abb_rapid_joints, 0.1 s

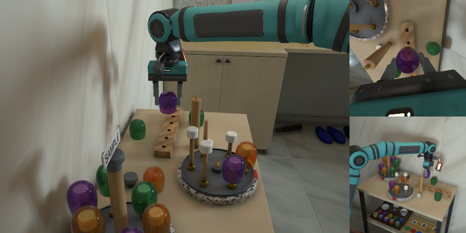R joints 35 15 84 0 81 54, 676 -433 936, 0 0 -100, 100 1 0, 56. Camera 620 372 1316, 4 -88 -47, -100 -4 0
MoveAbsJ [35.1,15.1,83.6,-0.1,80.7,54.2], vmax, fine, tool0;
g_MoveTo 56.3;

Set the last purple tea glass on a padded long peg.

MoveAbsJ [32.8,10.3,87.7,-0.2,82.0,55.4], vmax, fine, tool0;
g_MoveTo 53.3;
